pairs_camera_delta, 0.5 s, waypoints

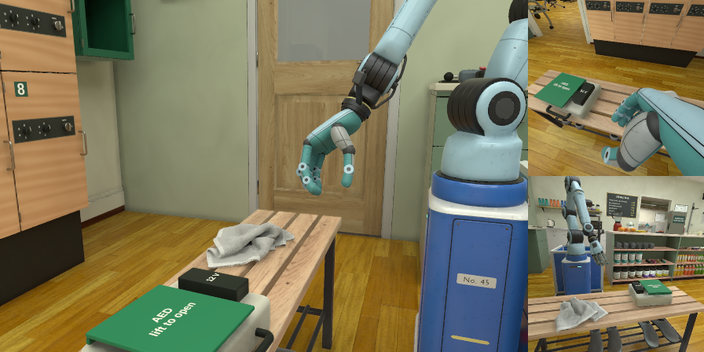R 133 14 871, 4 94 -34, -91 18 38, 50, tips 18 21 148, 25 90 149, 5 90 149, -15 90 145, -33 93 130. Camera 435, 0 -98 -21

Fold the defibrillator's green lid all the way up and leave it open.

position x=-88 y=+104 z=-145 rotation rx=+34.2 ry=-2.8 rz=+12.1 grip=-1 index index_x=+0 index_y=+0 index_z=+0 middle middle_x=+0 middle_y=+0 middle_z=+0 ring ring_x=+0 ring_y=+0 ring_z=+0 little little_x=+0 little_y=+0 little_z=+0
